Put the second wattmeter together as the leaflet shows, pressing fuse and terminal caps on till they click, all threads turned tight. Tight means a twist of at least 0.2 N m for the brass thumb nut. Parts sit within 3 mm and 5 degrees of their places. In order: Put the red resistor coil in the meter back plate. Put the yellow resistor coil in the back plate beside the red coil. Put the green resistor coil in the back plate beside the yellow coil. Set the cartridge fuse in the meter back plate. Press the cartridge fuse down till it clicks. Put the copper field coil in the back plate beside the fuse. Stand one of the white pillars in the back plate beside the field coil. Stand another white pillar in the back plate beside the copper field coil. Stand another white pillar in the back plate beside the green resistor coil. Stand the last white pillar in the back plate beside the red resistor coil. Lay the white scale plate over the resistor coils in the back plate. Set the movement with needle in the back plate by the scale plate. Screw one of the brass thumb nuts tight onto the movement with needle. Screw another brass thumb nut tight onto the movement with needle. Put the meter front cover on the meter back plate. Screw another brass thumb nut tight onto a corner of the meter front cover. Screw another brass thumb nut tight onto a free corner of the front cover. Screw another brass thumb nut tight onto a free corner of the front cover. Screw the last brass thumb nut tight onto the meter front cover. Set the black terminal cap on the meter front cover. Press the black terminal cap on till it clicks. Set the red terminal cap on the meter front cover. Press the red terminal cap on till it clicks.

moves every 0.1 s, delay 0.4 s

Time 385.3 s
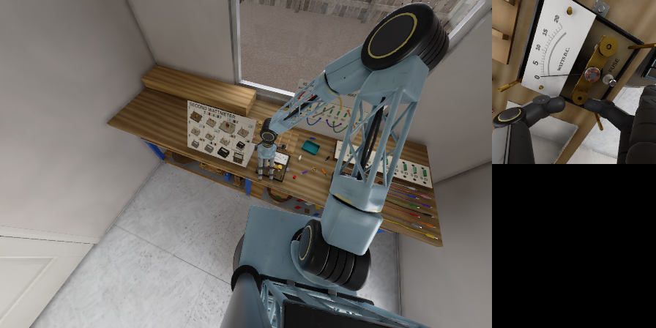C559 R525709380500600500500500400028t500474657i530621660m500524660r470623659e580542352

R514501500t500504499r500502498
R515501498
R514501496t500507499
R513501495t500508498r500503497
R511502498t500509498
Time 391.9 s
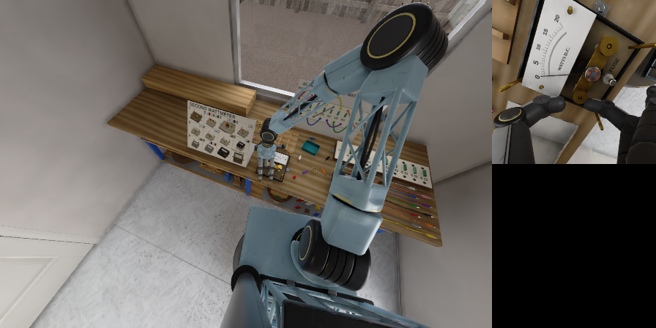C559 R525709380500600500500500400027t500474658i530624657m500524660r470624657e580542352

R514501499
R514501498t500506498
R513501497
R512501496t500508497
R512502496t500509497
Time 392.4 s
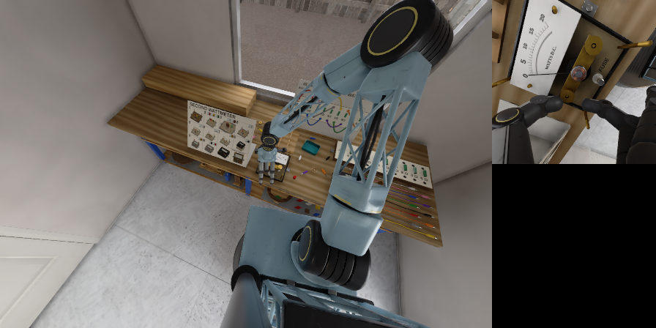C559 R528709375500600501501501400031t500469659i530624657m500523660r470624657e580540350

R510502503t500510496
R505501515t500510496
R499500520t500507497
R494500513t500499501
R491500503t500496502
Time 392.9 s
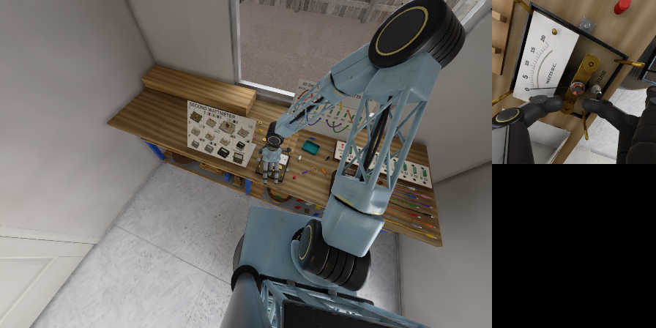C559 R533709376500600500500500400025t500475657i530624657m500523660r470624657e583540349

R488499499
R487500500t500497501
R487500501
R488500502
R489500502m500495499
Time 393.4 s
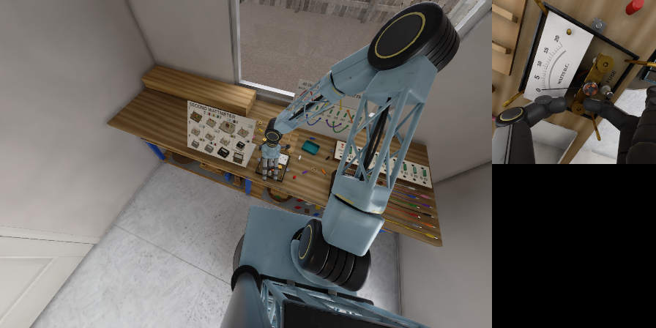C559 R530709380500600500500500400028t500476657i530624657m500526660r470624657e583542351

R491500501
Rm500495499
Rm500496499
Rm500499500
hold
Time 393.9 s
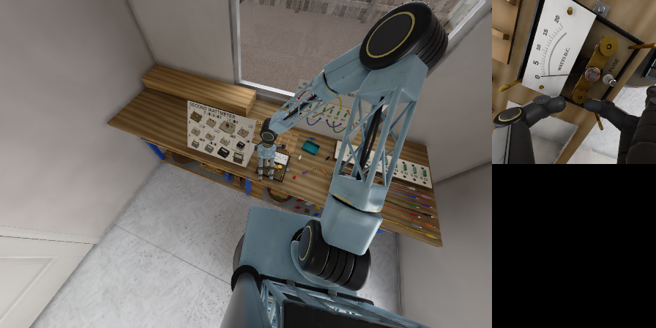C559 R525709381500600500500500400028t500474657i530624657m500525660r470624657e580542352

R500500494
R501500482e497495496
R503500479m500501500
R506500488
R510500496
R514501499t500504499
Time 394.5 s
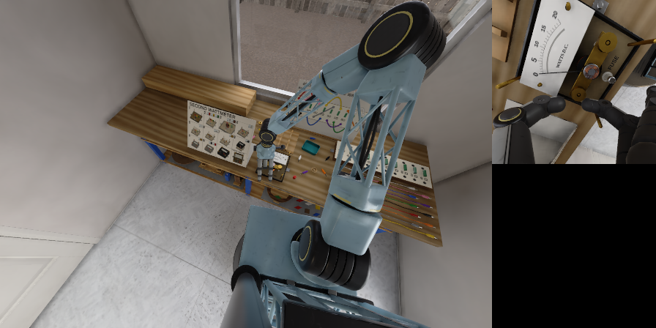C559 R525709376500600500500500400026t500474658i530624657m500523660r470624657e579541351

R515501498
R513502497t500507498
R512502496t500508497
R512501497t500509497
R510501503t500510497
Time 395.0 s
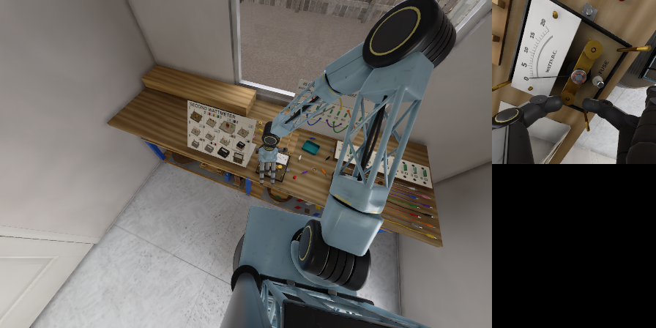C559 R528708375500600501500501400032t500469659i530624657m500524660r470624657e581540349

R505501515t500510497
R499501520t500505498
R494500513t500498501
R491500503t500496501
R488499499
